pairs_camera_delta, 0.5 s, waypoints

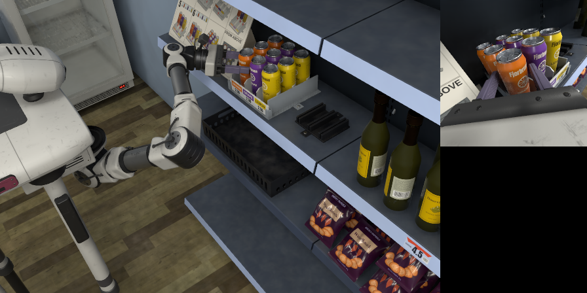R 79 -256 1447, 100 10 -1, -7 68 -73, 64. Base. Camera 1259, -11 -73 -68

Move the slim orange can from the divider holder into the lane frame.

position x=-32 y=-3 z=+0 rotation rx=+0.4 ry=-0.7 rz=-0.2 | base forward=+0 left=+0 turn_left=+0.0
